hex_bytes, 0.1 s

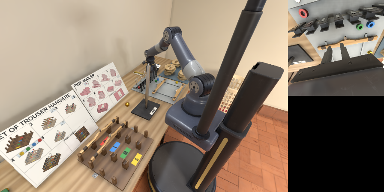R 107 664 1154, 21 97 -11, 41 2 91, 28. Base. Camera 776, 2 60 80, 100 -4 0

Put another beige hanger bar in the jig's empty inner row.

7FF8A988A812806857BDE800800800
